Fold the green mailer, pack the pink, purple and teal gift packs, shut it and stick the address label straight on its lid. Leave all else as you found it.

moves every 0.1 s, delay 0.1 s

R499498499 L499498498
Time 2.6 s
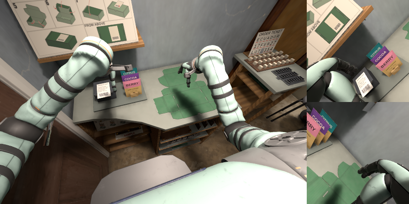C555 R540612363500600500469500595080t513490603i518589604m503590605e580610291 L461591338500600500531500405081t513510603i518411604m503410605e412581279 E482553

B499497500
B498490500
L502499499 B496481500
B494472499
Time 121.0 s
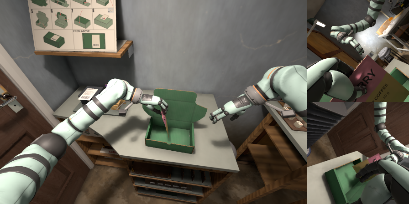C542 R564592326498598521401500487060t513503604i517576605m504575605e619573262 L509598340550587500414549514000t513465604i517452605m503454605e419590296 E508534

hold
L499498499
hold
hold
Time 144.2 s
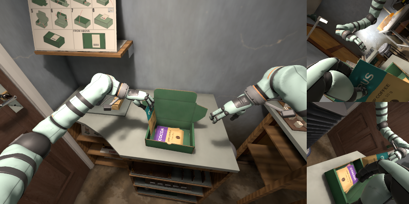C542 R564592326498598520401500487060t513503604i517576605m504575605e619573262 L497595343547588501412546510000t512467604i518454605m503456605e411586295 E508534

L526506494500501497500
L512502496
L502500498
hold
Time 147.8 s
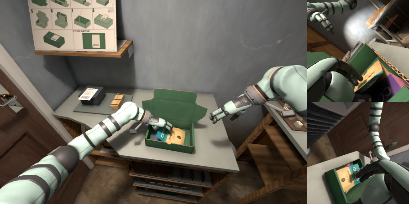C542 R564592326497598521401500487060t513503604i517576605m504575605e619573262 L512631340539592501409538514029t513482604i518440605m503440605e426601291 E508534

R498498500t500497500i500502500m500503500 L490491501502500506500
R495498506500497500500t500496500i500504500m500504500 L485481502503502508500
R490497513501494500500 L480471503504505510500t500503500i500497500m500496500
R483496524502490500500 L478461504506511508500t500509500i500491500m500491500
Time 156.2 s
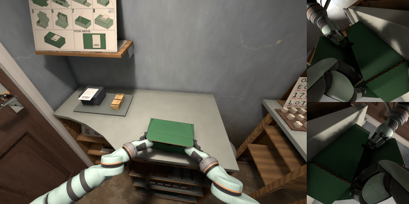C542 R540621325523524594405485527000t511533603i517544603m504545603e598620221 L494621333513523596402515510000t511467603i518456603m503454603e405618253 E508534

Rt501498500i500503501m500501500 Lt501502500i500497500m500498500
Rt501498500i500503501m500502500 Lt501502500m500497500
Rt501495500i500507501m500507501 Lt501506500i500493501m500493501
R500499499t502491501i500509501m500510502 Lt502509501i500491502m500491502
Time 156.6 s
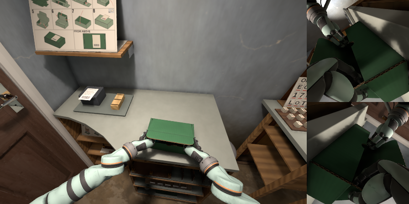C542 R540621325523524594405485527005t511529603i517547604m504546603e598620222 L494622333513523596402515510006t511471604i518453603m503453603e405618253 E508534

Rt502490501i501509501m500510502 Lt502510501i500491502m500491502
Rt501494501 Lt501506500i500494501
Rt500498501m500504501 Lt500502500m500496501
Ri500502500 Lt500499500i500498500
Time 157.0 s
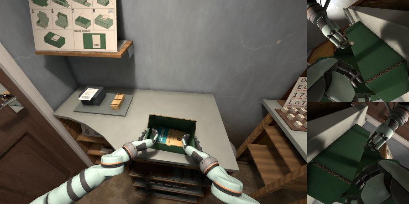C542 R540622325523524594405485527024t513520604i517557605m503557605e598620221 L494622333513523596402515510025t513481604i518444605m503443605e405618253 E508534

R500498498t500501500 L499499499
R499497493497501502500 L497497494498500503500
R499494486494501505500t500502500i500498501m500498500 L495494488496500506500t500503500i500497500m500497500
R502485479489502510500t500506499i500499500 L490490484493500511500t500509500i500491500m500491500
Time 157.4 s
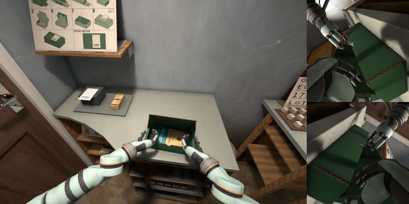C542 R540621322523528593406484529026t513520605i517559605m503558605e598620221 L493621332512526596401512510026t513480604i518442605m503441605e404617254 E508534

R505476475485502515500t500502500 L483485485490499516500t500514500i500486500m500486500
R511467477484496521500i500499500 L472481497487499520500t500517500i500483500m500483500
R515460483485490528500 L464478511485500522500t500518500i500482500m500482500
R510462490485491531500t500499500 L466479523482499521500t500514500i500488501m500486500
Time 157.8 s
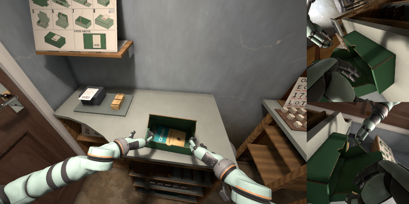C542 R543610313509552585411466531021t513523605i517557605m504556605e607614219 L483615329503543590401488509057t513495605i518425605m503425605e394604265 E508534

R502470495484495532500 L474483530479496518500t500509500i500493500
R496476498486499532500 L488491538475494512500i500497500
R492480500489502531500 L501499543472492507500
R490482500491504530500 L509503545470490505500
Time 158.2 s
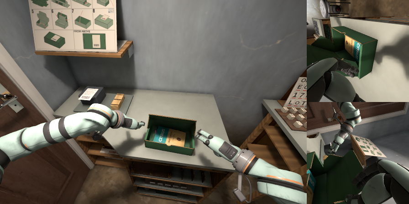C542 R542599310476566571434435538022t513522605i517557605m504556605e618604221 L474612343485570570405469511080t513507604i518414605m503414605e391579284 E508534

R488484501494506529500 L512504545470490503500
R484487502501513523500 L511502535476492502500
R482488503508520515500 L508502525483495501500
R480488504511524511500 L506502520486495500500
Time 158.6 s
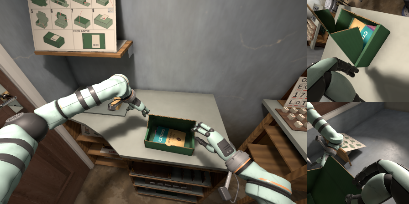C542 R535593311462556573470417548022t513522605i517557605m503556605e599620215 L477614359474590535406469511080t513507604i518414605m503414605e410571301 E508534

R481489504510523510500 L505502518487495501500
R489492502506514506500e451505491 L504501511492498501500
R497496501e513499507
Re540497516
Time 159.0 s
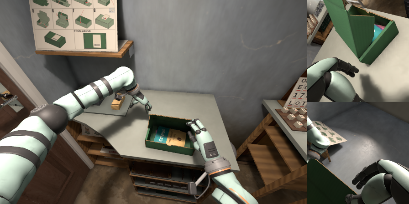C542 R530589313478544587492410543022t513522605i517557605m503556605e563630207 L480616366473594518405470512080t513507604i518414605m503414605e425569307 E508534

Re546494519 L501499499
Re548491523
Re549486527
Re550480532
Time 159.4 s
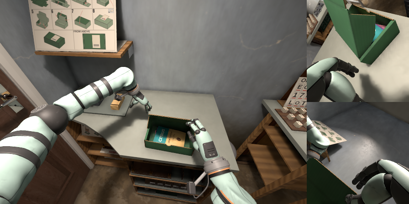C542 R530589314478543587492410543022t513522605i517557605m503556605e581628215 L480616366472594519405470512080t513507604i518414605m503414605e424569307 E508534

Re549474536
R500499499e545468539
Re540463542
R492492504494504502500e510478548 L508500501496499498500t500494500i500503500m500505500
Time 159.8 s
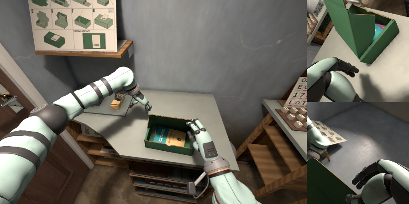C542 R530589314478543587492410542022t513522605i517557605m503556605e602617230 L480616366472594519405470512080t513507604i518414605m503414605e424569307 E508534

R473480515481513505500e446512558 L524504506488498495500t500489500i500509500m500510500
R461477519478515506500e407526553 L539507506484498493500t500488500i500510500m500512500
R465482513488511505500e422517531 L547508499485499490500t500491500i500510500m500510500
R479488506498508505500 L552508489490498493500t500496500i500502500m500502500
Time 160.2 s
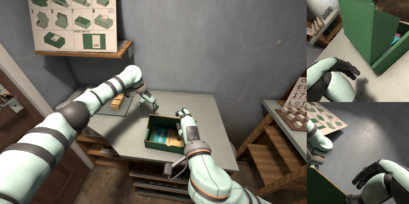C542 R519583319488560579506421561022t513522605i517556605m503556605e586617252 L493619367480598501403480514059t513496605i518424606m503425605e440568309 E508534

R492493501 L553507481496496502500m500501500
L546507479500495508500t500498500i500500499m500501500
L534505482502496510500t500490500i500506500m500504500
L520502487502497508500t499500500i500501500m500501500
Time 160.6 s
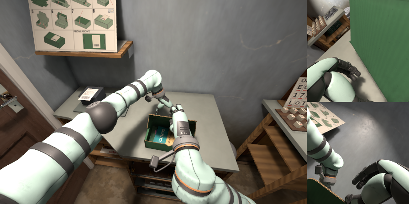C542 R515581321490560580513421561022t513522605i517556605m503556605e573619255 L513623361477597493403478510053t513492605i518426605m503427605e462567308 E508534

Li500501500
Lt500505500
L498498498
hold
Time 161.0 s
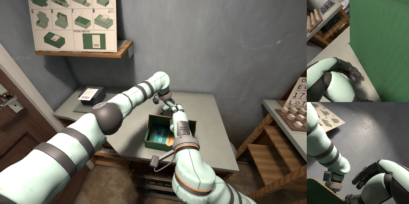C542 R515581321490560579512422561022t513522605i517556605m503556605e573619255 L517624359472596494404472508052t513492605i518428605m503428605e466567306 E508534

R500501500501500500500 L499499496500500501500
R501508503 L498501494498499501500
R501514506501500500500 L497502492497499501500
R501517509502500500500 L497502491497499502500
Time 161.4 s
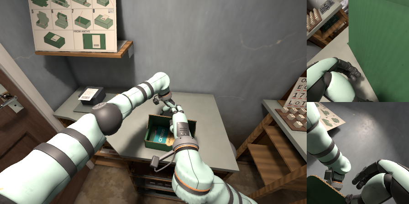C542 R516584322490559580512421560022t513522605i517556605m503556605e575619254 L516625358471595492404472507052t513493605i518428605m503428605e466567306 E508534

R501516510 L497501492497499502500
R501511507
R501505503
R500501501
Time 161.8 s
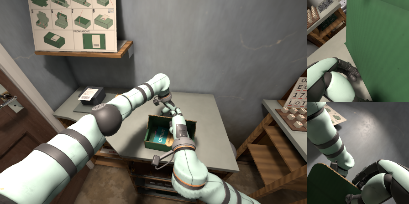C542 R516590326490558581512420559022t513522605i517556605m503556605e579619253 L516625356469594488405470507052t513493605i518428605m503428605e465568306 E508534

Re503497504
hold
Rt500505500i500494500m500495500
hold
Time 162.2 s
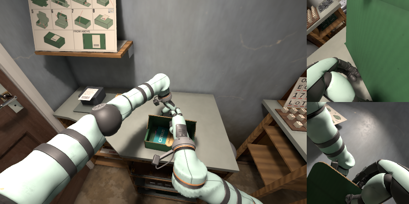C542 R516590326490558581512420559021t513522605i517556606m503556605e580618253 L516625356469594488405470507052t513493605i518428605m503428605e465568306 E508534

Rt500505500i500494500m500495500
Rt500505500i500494500m500495500
Rt500504500i500494500m500495500
Rt500505500i500494500m500494500
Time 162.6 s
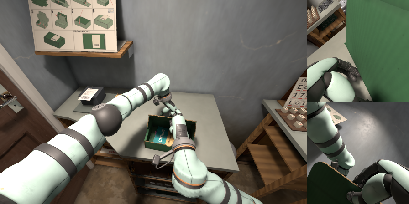C542 R516590326490558581512420559008t513528605i517549606m504550606e580618253 L516625356469594489405470507052t513493605i518428605m503428605e465568306 E508534

Rt500505500i500494500m500494500
Rt500505500i500498499m500494500
Rt500502500i500496499m500499500
Rt501513495i499490496m500497498
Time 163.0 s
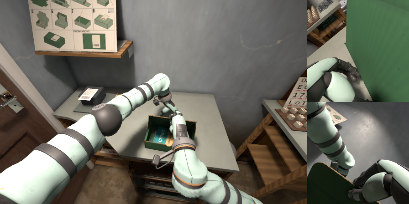C542 R516590326490558581512420559001t513531605i517545606m503543606e580618253 L516625356469594489405470507052t513493605i518428605m503428605e465568306 E508534

Rt503525488i499483492m500494495
Rt505533481i498478488m501490494
Rt504531482
Rt504531482i498477487m501489494
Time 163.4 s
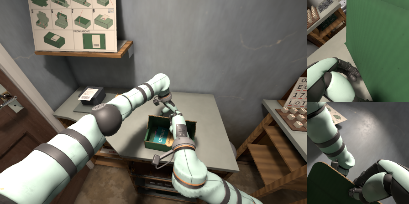C542 R516590326490558581512420559000t513534604i517543606m505543605e580618253 L516625356469594488405470507052t513493605i518428605m503428605e465568306 E508534

hold
L498498497
hold
hold
